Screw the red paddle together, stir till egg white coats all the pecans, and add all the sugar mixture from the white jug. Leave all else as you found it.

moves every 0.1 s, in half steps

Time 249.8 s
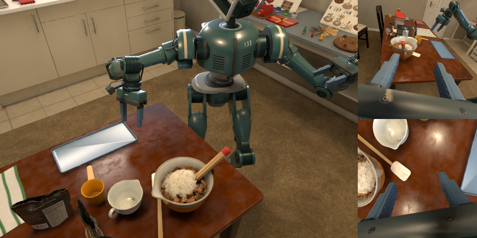C540 R452666447494594466418515555070e427653523 L622631467407518467467500594060e671682529

done
